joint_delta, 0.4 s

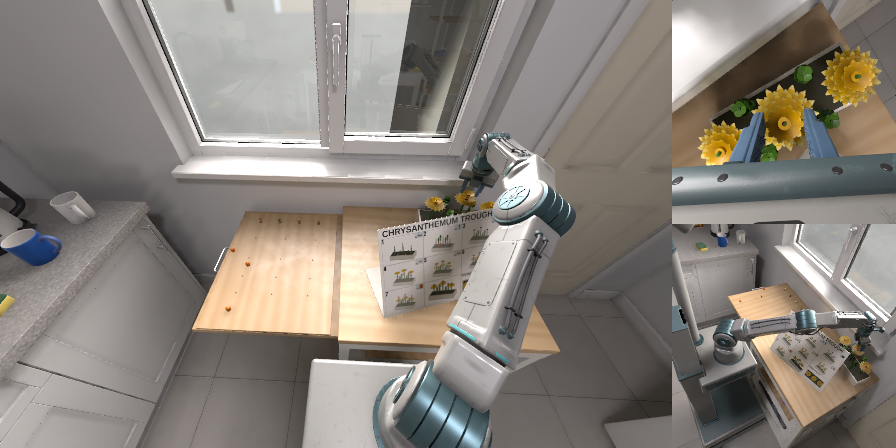R joints 37 61 36 48 -38 62 20, 745 -314 211, 25 -15 -96, -50 -87 0, 39. Torso joints 536. Base. Head 3 46. Camera 4 154 769, 70 3 -72, 5 -100 0

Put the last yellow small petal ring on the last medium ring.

R503501497516499480506515 B500500500
